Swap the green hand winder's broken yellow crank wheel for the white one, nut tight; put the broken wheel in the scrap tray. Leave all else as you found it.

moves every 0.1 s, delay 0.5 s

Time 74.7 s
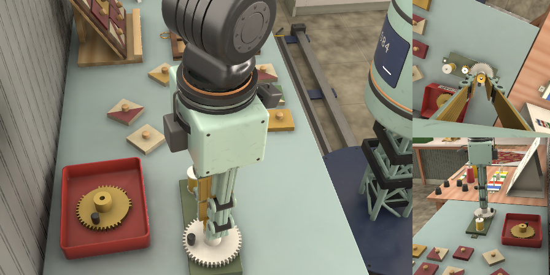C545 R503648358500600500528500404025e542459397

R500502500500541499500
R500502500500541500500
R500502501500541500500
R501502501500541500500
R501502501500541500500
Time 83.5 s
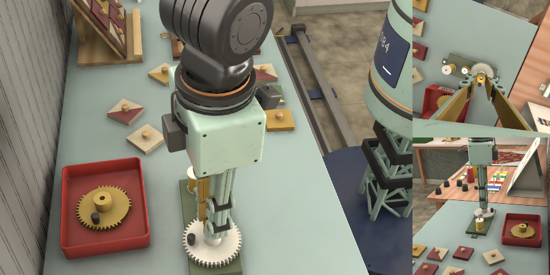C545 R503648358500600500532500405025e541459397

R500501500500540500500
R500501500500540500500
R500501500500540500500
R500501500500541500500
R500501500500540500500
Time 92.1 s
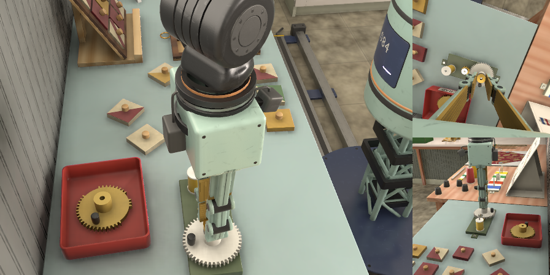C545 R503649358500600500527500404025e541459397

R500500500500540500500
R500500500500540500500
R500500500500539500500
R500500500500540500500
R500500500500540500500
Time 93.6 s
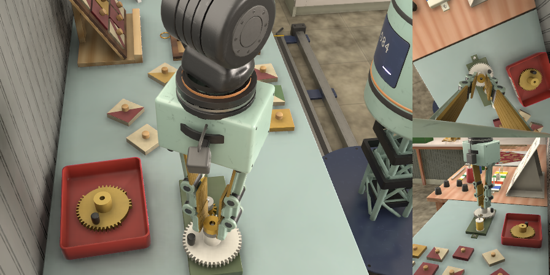C545 R503649358500600500411500545025e541459396

R501500500500540500500
R501500500500541500500
R501500500500540500500
R500500500499540500500
R500500500500540500500
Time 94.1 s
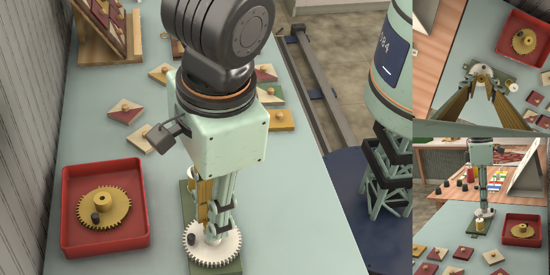C545 R503649358500600500467500594025e541459396

R500500500500540500500
R501500500499540500500
R501500500499540500500
R500500500500540500500
R500500500500540500500
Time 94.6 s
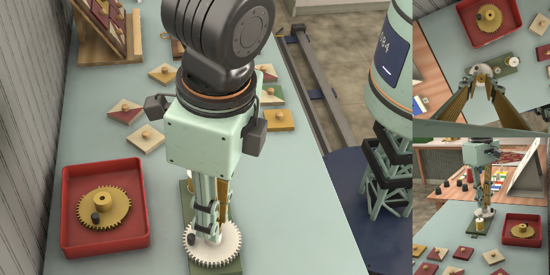C545 R503649358500600500542500591025e541460396

R500500500500540500500
R500500499500540500500
R500500500500540500500
R500500500500539500500
R500500500500534500510
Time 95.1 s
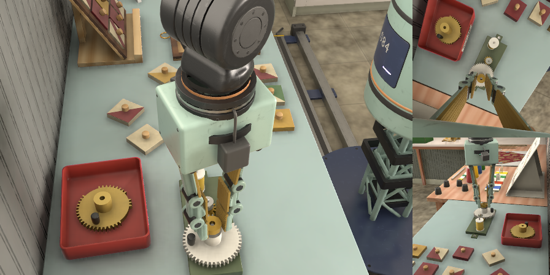C545 R503649358500600500593500536025e541460396

R500500499500520500500
R500500500500507500500
R500500500500502500500
hold
hold
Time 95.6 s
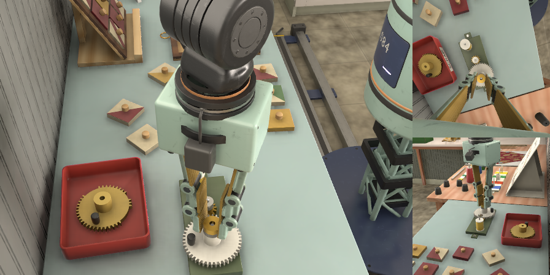C545 R503649358500600500595500468025e541460396

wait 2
R500500500500482500500
R500500500500465500500
R500500500500459500500
R500500500500459500500
R500500500500459500500
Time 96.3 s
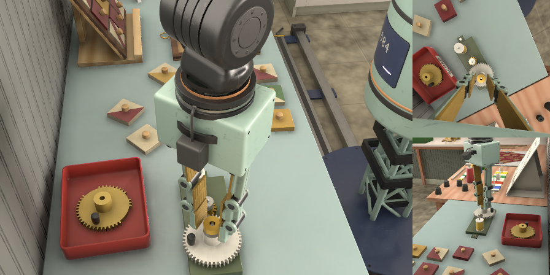C545 R503649358500600500587500450035e541460396

R500500500500460500500
R500500500500460500500
R500500500500459500500
R500500500500459500500
R500500500500460500500
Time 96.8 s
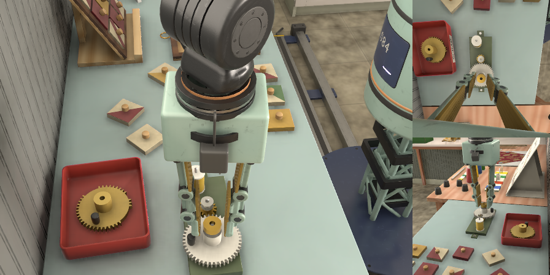C545 R503649358500600500600500498035e541460396

R500500500500460500500
R500500500500459500500
R500500500500459500500
R500500500500459500500
R500500500500460500500
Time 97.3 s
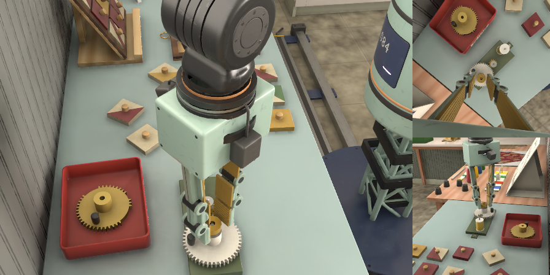C545 R503649358500600500566500575035e541460396

R500500500500460500500
R500500500500460500500
R500500500500460500500
R500500500500459500500
R500500500500459500500
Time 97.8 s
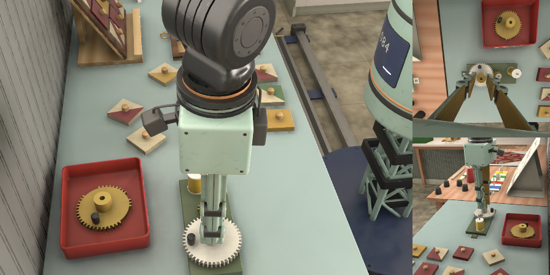C545 R503649358500600500493500600035e541460396

R500500500500460500500
R500500500500460500500
R500500500500459500500
R500500500500459500500
R500500500500459500500
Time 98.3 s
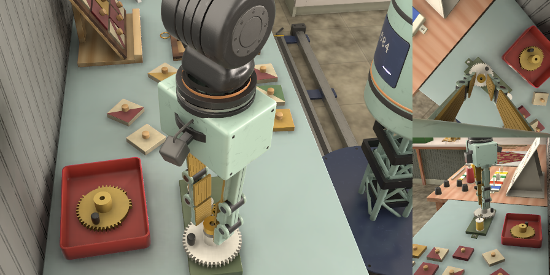C545 R503649358500600500425500566035e541459396

R500500500500460500500
R500500500500460501500
R500500500500459501500
R500499500500459500500
R500500500500462500486
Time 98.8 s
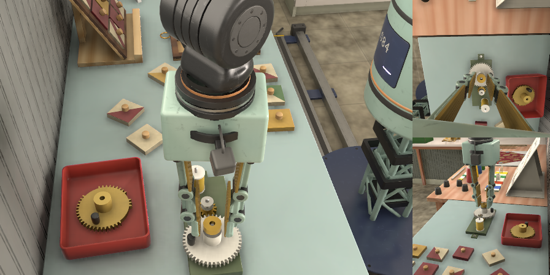C545 R503649358500600500400500494035e541460397

R500500500500475500500
R500500500500490500500
hold
R500500500500500500500
R500500500500500500495
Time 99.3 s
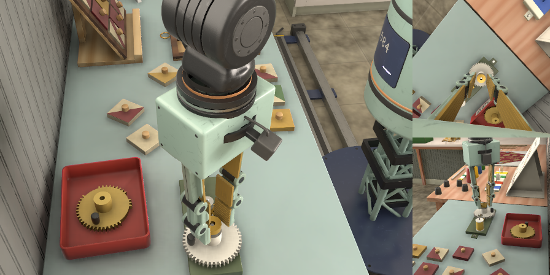C545 R503649358500600500434500425035e541459396

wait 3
R500500500500517500500
R500500500500535500500
R500500500500541500500
R500500500500540500500
R500500500500540500500
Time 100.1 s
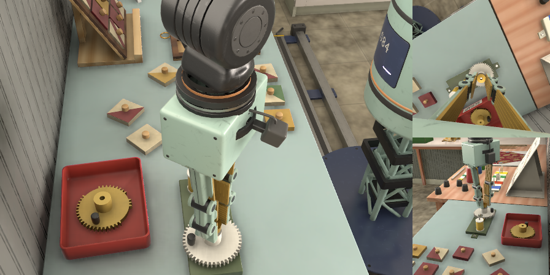C545 R503649358500600500453500412025e541459396

R500500500500541500500
R500500500500541500500
R500500500500540500500
R500500500500541500500
R500500500500541500500
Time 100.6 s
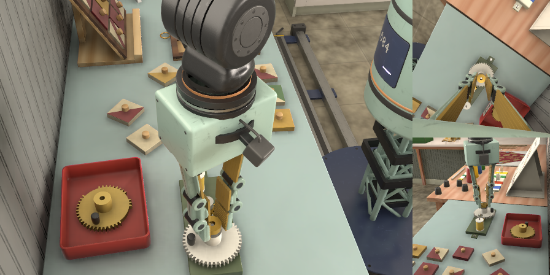C545 R503649358500600500412500452025e541459396

R500500500500541500500
R500500500500540500500
R500500500500540500500
R500500500500541500500
R500500500500541500500
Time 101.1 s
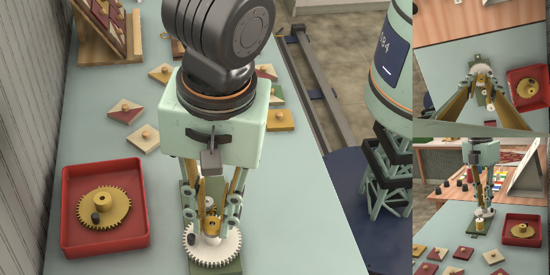C545 R503649358500600500402500520025e541460396

R500500500500541500500
R500500500500540500500
R500500500499540500500
R500500500500541500500
R500500500500541500500
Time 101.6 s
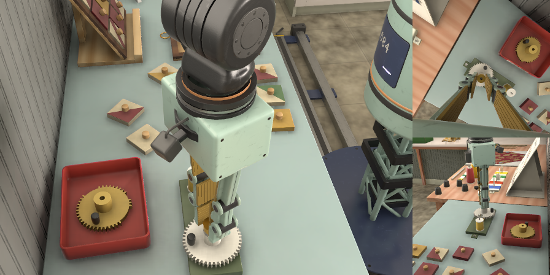C545 R503649358500600500452500587025e541460396

R500500500499541500500
R500500500500541500500
R500500500500541500500
R500500500499540500500
R500500500500541500500
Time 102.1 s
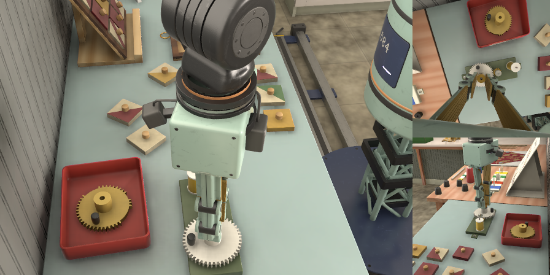C545 R503649358500600500520500598025e541460396

R500500500500541500500
R500500500500540500500
R500500500499541500500
R500500499500541500500
R500500500500538500510
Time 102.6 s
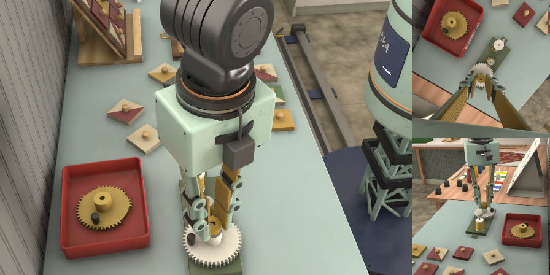C545 R503649358500600500587500549025e541460396

R500500500500525500500
R500500500500510500500
hold
R500500500500500500500
R500500500
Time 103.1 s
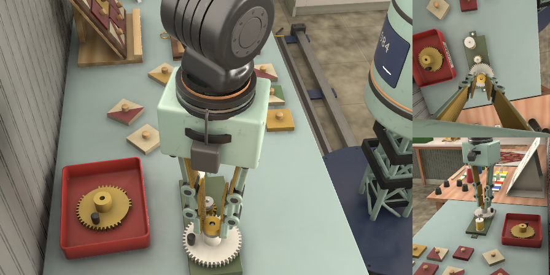C545 R503649358500600500596500472025e541460396

hold
hold
hold
R500500500500483500500
R500500500500466500500
R500500500500460500500
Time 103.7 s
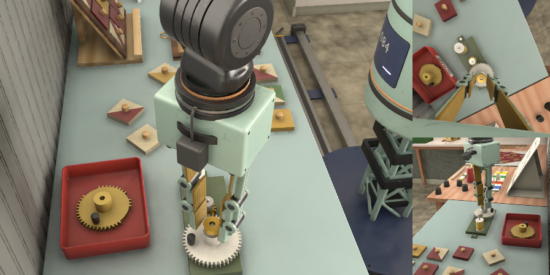C545 R503649358500600500587500451035e541460396

R500500500500460500500
R500500500500461500500
R500500500500461500500
R500500500500460500500
R500500500500460500500
R500500500500460500500
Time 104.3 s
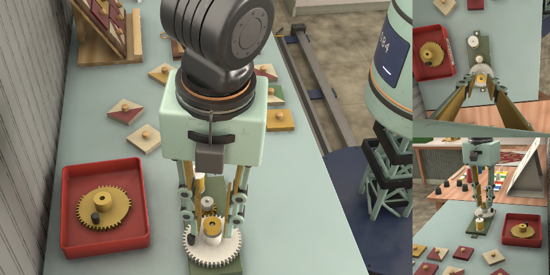C545 R503649358500600500600500497035e541460396

R500500500500461500500
R500500500500461500500
R500500500500460500500
R500500500500460500500
R500500500500461500500
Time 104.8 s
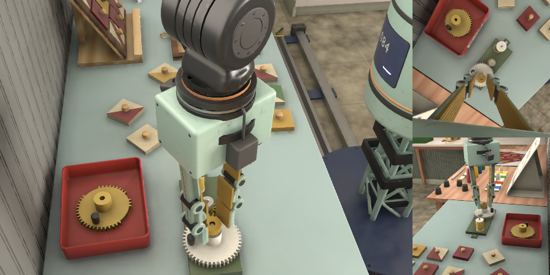C545 R503649358500600500574500567035e541460396

R500500500500460500500
R500500500500461500500
R500500500500461500500
R500500500500460500500
R500500500500460500500
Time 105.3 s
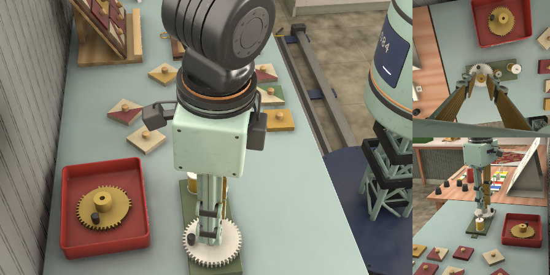C545 R503649358500600500515500599035e541460396

R500500500500461500500
R500500500500461500500
R500500500500460500500
R500500500500460500500
R500500500500461500500
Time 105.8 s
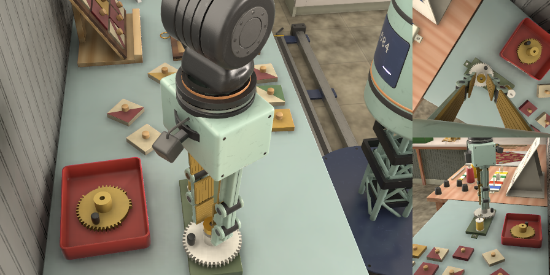C545 R503649358500600500436500577035e541460396

R500500500500461500500
R500500500500460500500
R500500500500460501500
R500499500500461501500
R500499500500461500500
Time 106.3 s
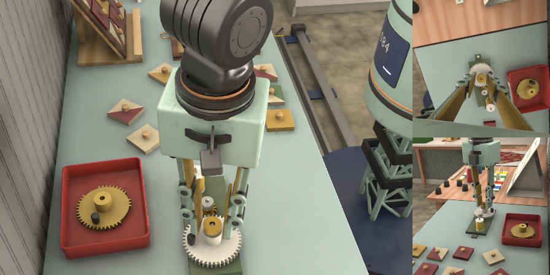C545 R503649358500600500401500511035e541460396

R500500500500460500500
R500501500500460500500
R500500500500469500480
R500500500500484500500
R500500500500495500500
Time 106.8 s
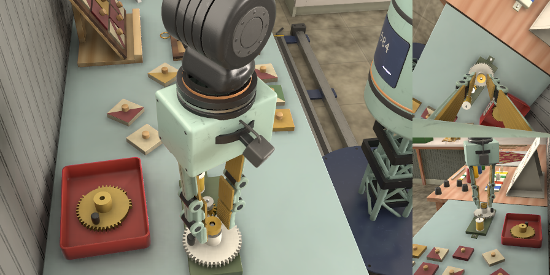C545 R503649358500600500421500439035e541460396

R500500500500499500500
hold
hold
hold
hold
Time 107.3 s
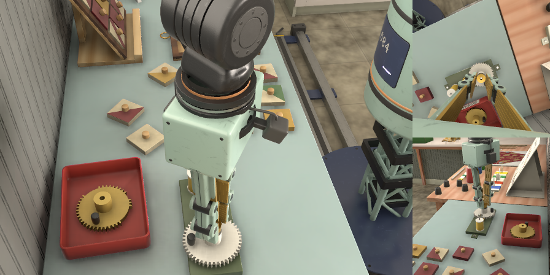C545 R503649358500600500463500407026e541460396

R500500500500517500500
R500500500500534500500
R500500500500540500500
R500500500500540500500
R500500500500540500500
R500500500500540500500
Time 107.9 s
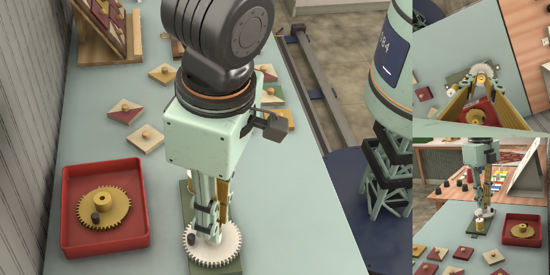C545 R503649358500600500460500408025e541460396

R500500500500540500500
R500500500500540500500
R500500500500539500500
R500500500500540500500
R500500500500540500500
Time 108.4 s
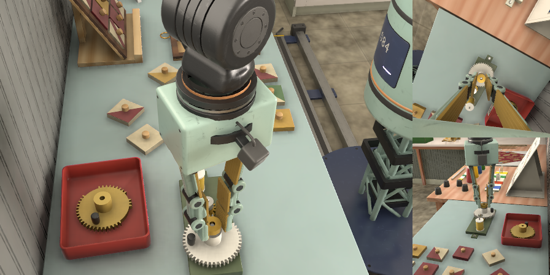C545 R503649358500600500408500462025e541460396

R500500500500540500500
R500500500500540500500
R500500500500540500500
R500500500500540500500
R500500500500540500500
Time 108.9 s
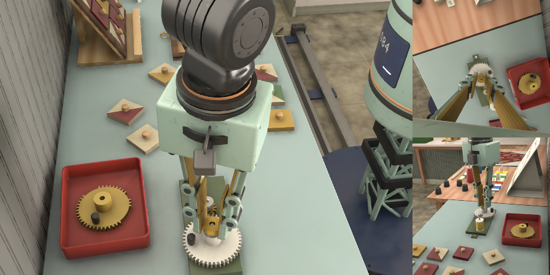C545 R503649358500600500404500530025e541460396

R500500500500540500500
R500500500500540500500
R500500500500540500500
R500500500500540500500
R500500500500539500500
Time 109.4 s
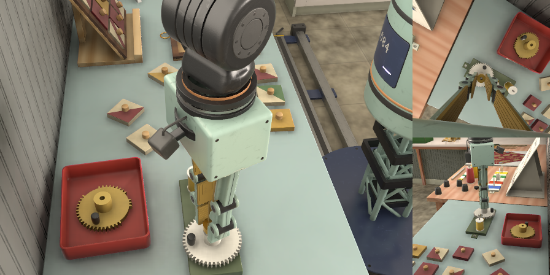C545 R503649358500600500459500591025e541460396

R500500500500540500500
R500500500500540500500
R500500500499539500500
R500500500500532500500
R500500500500524500500
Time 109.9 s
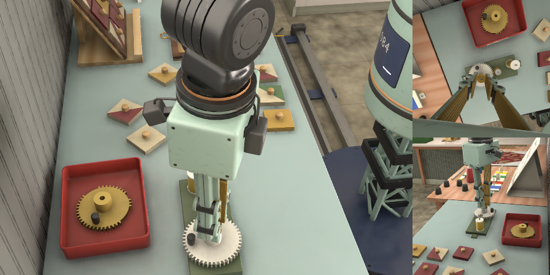C545 R503649358500600500534500594025e541460396

R500500500500518500500
R500500500500515500500
R500500500500513500500
R500500500500511500500
R500500500500507500500
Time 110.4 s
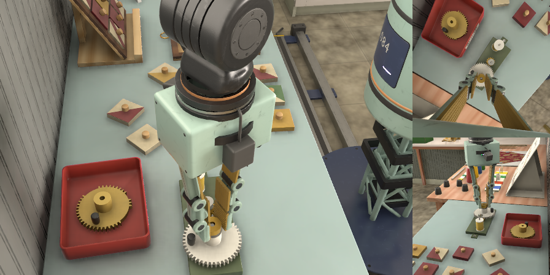C545 R503650358500600500583500555025e541460396

hold
hold
R500500500500503500519
hold
hold
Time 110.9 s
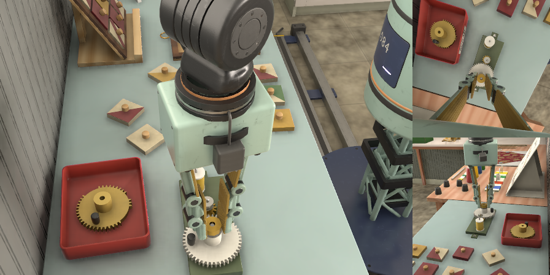C545 R503650358500600500595500531025e541460396

hold
hold
hold
R500497500
R500492500
R500483500
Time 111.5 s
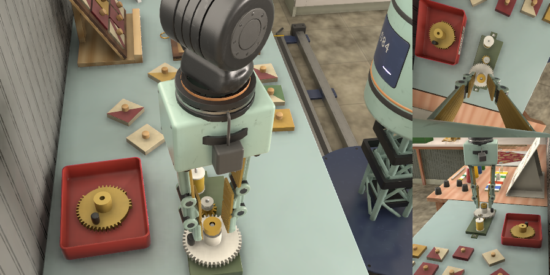C545 R503650358500600500596500529045e541460396

R500472500
R501466500
R500464500
R500468500
R500473500
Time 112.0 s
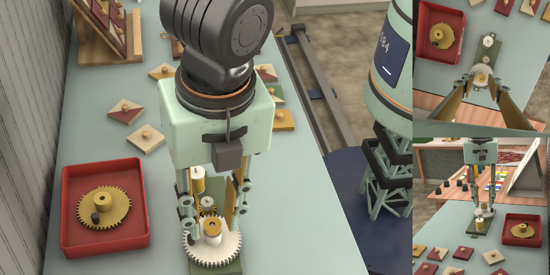C545 R503648358500600500596500528044e542459397

R500481499
R500489500
R500494500
hold
hold
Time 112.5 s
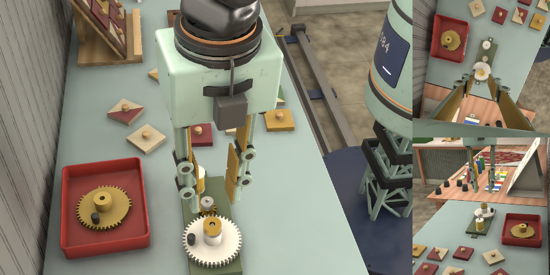C545 R503632358500600500596500528044e550448405

hold
hold
hold
hold
hold
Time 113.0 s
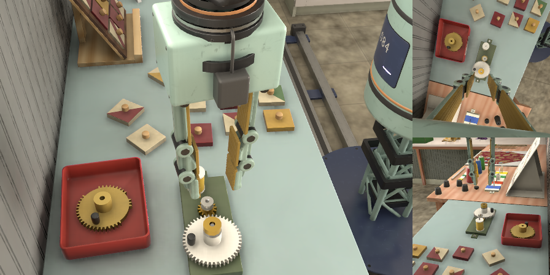C545 R503624358500600500596500528044e552445407

hold
hold
hold
hold
hold
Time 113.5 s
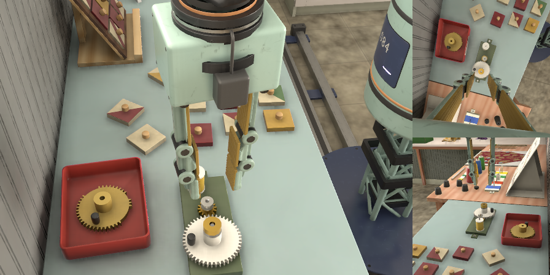C545 R503624358500600500596500528044e552445407

hold
hold
hold
hold
hold
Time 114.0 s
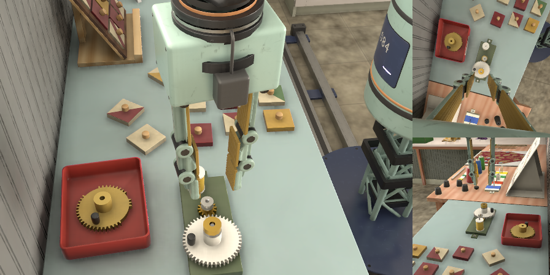C545 R503624358500600500596500528044e552445407

done
